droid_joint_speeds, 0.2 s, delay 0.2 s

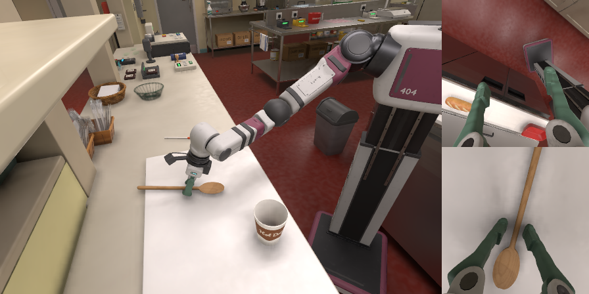R joints 39 39 45 19 -77 -131, 511 -566 910, 16 -31 -94, -89 -46 0, 31. L joints 5 130 126 -53 72 -151, 271 289 1178, 0 0 -100, 0 -100 0, 100. Torso joints 818. Camera 904 -172 1453, -68 -44 -58, -51 86 -6

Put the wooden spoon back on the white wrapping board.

[-0.07, 0.05, 0.25, 0.04, -0.17, 0.04, 0.30, 0.02, -0.04, 0.00, -0.03, 0.04, 0.02, 0.00, 0.000]
